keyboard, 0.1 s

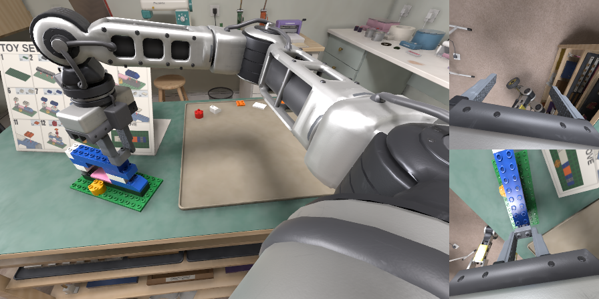R -207 273 292, 0 100 0, 32 0 95, 30. L -512 281 -250, 0 100 0, -5 0 100, 110. Base. Head -47 42. Camera 404, 0 67 74, 100 0 0

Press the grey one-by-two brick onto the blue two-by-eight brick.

R> x10
